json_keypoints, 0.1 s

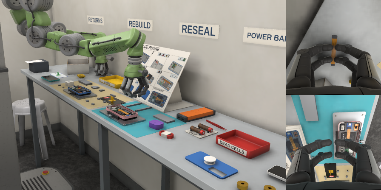R 348 -602 87, 0 0 -100, -100 1 0, 5, tips 18 -11 131, 18 11 131, -18 11 130, -18 -11 131. L 609 187 -2, 0 0 -100, -79 -61 0, 3, tips 19 10 130, 18 -8 130, -18 -9 130, -18 10 130. Base. Camera -395 -1695 485, 56 78 -28, 81 -58 0
{"right": {"points": [347.8, -602.4, 206.7, 360.2, -602.0, 86.6, 335.0, -601.7, 86.7], "thumb": [18.4, -10.5, 130.8], "index": [18.4, 10.7, 130.6], "middle": [-18.4, 10.5, 130.4], "ring": [-18.4, -10.8, 130.6]}, "left": {"points": [609.2, 187.2, 117.6, 599.7, 180.0, -2.3, 617.7, 194.0, -2.4], "thumb": [18.6, 10.4, 130.2], "index": [18.4, -8.4, 130.4], "middle": [-18.4, -9.3, 130.4], "ring": [-18.4, 9.6, 130.4]}, "base": [0.0, 0.0, 0.000]}

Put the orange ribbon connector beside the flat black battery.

{"right": {"points": [347.4, -602.2, 206.9, 359.8, -602.0, 86.9, 334.7, -601.6, 86.9], "thumb": [18.4, -10.4, 130.5], "index": [18.4, 10.9, 130.7], "middle": [-18.4, 10.6, 130.3], "ring": [-18.4, -10.9, 130.5]}, "left": {"points": [609.5, 187.0, 121.9, 601.2, 180.7, 1.9, 617.0, 192.9, 1.9], "thumb": [18.6, 7.9, 128.2], "index": [18.4, -3.3, 127.3], "middle": [-18.4, -3.7, 127.4], "ring": [-18.4, 3.7, 127.3]}, "base": [0.0, -0.1, 0.000]}
